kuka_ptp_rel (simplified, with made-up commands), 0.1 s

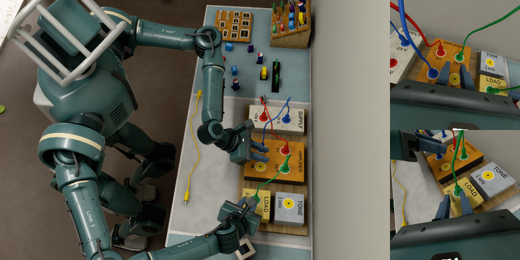R joints 77 64 -90 92 -51 46 -63, 523 -220 887, 26 73 -63, 94 -34 0, 24. L joints 87 2 -100 88 -145 85 97, 560 -63 909, 79 6 -61, 6 -100 -2, 24. Torso joints 335. Base. Camera 482 -697 2070, -11 51 -85, 99 12 -5

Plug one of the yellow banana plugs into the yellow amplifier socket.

R: PTP_REL {A1 2.02, A2 0.74, A3 -1.08, A4 2.16, A5 -3.40, A6 1.09, A7 3.45}
L: PTP_REL {A1 1.26, A2 2.69, A3 0.72, A4 4.83, A5 2.83, A6 1.28, A7 -2.52}
